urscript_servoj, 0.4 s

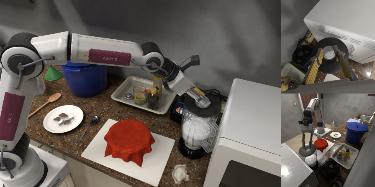R joints 53 20 84 0 30 0, 441 -568 298, 43 -58 -69, -80 -60 0, 37. Camera -200 -629 807, 70 34 -63, 43 -90 -1
servoj([0.9320, 0.3518, 1.4575, -0.0021, 0.5286, 0.0004])
rq_move(189)

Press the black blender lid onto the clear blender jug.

servoj([0.9334, 0.3488, 1.4786, 0.0085, 0.5080, -0.0091])
rq_move(206)
